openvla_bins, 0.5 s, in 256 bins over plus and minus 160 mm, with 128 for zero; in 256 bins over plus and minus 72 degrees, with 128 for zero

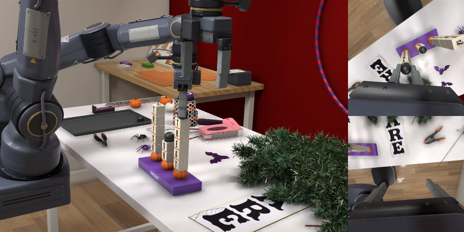R 59 -80 973, -3 96 27, 54 25 -80, 110. L 23 -13 1303, -3 96 27, 7 -27 96, 27. Base. Camera 571, 3 -96 -27

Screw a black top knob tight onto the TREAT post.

128 128 128 128 128 128 255 127 128 128 128 135 129 52 128 128 128
